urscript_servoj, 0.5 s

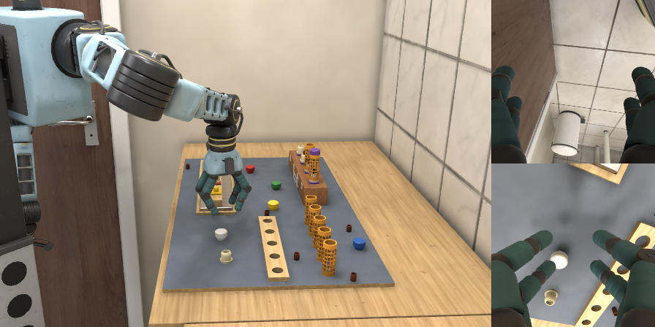R joints 92 114 -120 136 69 -71 50, 255 -396 974, 2 1 -100, 91 -42 1, 38, tips 19 -27 131, 19 27 131, -19 27 131, -19 -27 131. L joints 23 32 -128 63 -156 38 -31, 72 337 585, -11 29 -95, -68 -72 -14, 112, tips 19 66 131, 19 -66 131, -19 -66 131, -19 66 131. Torso joints 827. Base. Camera -516 -1171 1463, 69 64 -34, 68 -74 0
servoj([1.6116, 1.9957, -2.0867, 2.3785, 1.1966, -1.2394, 0.8801]) # right
rq_move(167) # right
set_thumb([0.019, -0.027, 0.131]) # right
set_index([0.019, 0.027, 0.131]) # right
set_middle([-0.019, 0.027, 0.131]) # right
set_ring([-0.019, -0.027, 0.131]) # right
servoj([0.3973, 0.5505, -2.2364, 1.0976, -2.7181, 0.6713, -0.5450]) # left
rq_move(0) # left
set_thumb([0.019, 0.066, 0.131]) # left
set_index([0.019, -0.066, 0.131]) # left
set_middle([-0.019, -0.066, 0.131]) # left
set_ring([-0.019, 0.066, 0.131]) # left
set_torso([0.827])
set_base([0.000, 0.000, 0.0000])

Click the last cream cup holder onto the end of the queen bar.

servoj([1.5071, 2.3546, -2.0520, 2.2143, 1.2732, -1.1165, 0.3493]) # right
rq_move(166) # right
set_index([0.019, 0.028, 0.130]) # right
servoj([0.3971, 0.5500, -2.2364, 1.0964, -2.7175, 0.6711, -0.5457]) # left
set_base([0.000, 0.000, -0.0002])
